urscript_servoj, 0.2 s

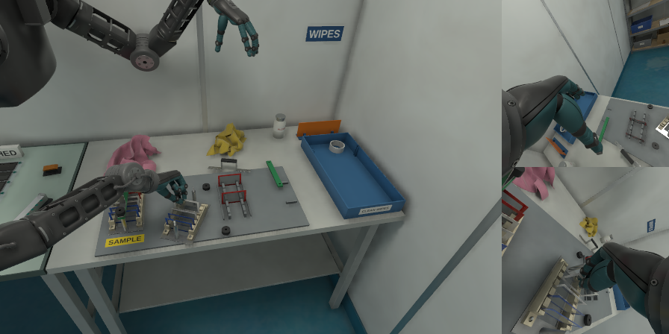R joints -5 48 -48 121 0 -35 -1, 364 -129 895, 43 -12 -89, 44 89 9, 0, tips 15 41 125, 24 52 125, 6 53 125, -10 42 58. L joints 46 15 -18 104 49 -98 -1, 567 96 1271, 1 -15 -99, -74 66 -10, 96, tips 15 12 123, 21 -106 124, 4 -106 125, -13 -107 122. Torso joints 519. Base. Camera 406 -808 1568, 20 75 -63, 98 -21 5
servoj([-0.0926, 0.8412, -0.8319, 2.1066, 0.0077, -0.6082, -0.0252]) # right
rq_move(255) # right
set_thumb([0.015, 0.041, 0.125]) # right
set_index([0.024, 0.052, 0.125]) # right
set_middle([0.006, 0.053, 0.125]) # right
set_ring([-0.010, 0.042, 0.058]) # right
servoj([0.8023, 0.2623, -0.3131, 1.8200, 0.8509, -1.7164, -0.0120]) # left
rq_move(0) # left
set_thumb([0.015, 0.012, 0.123]) # left
set_index([0.021, -0.106, 0.124]) # left
set_middle([0.004, -0.106, 0.125]) # left
set_ring([-0.013, -0.107, 0.122]) # left
set_torso([0.519])
set_base([0.000, 0.000, 0.0000])

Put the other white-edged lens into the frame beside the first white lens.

servoj([-0.0948, 0.8310, -0.8351, 2.0891, -0.0003, -0.5971, -0.0271]) # right
set_thumb([0.017, 0.049, 0.122]) # right
set_index([0.023, 0.049, 0.124]) # right
set_middle([0.006, 0.050, 0.123]) # right
set_ring([-0.010, 0.041, 0.059]) # right
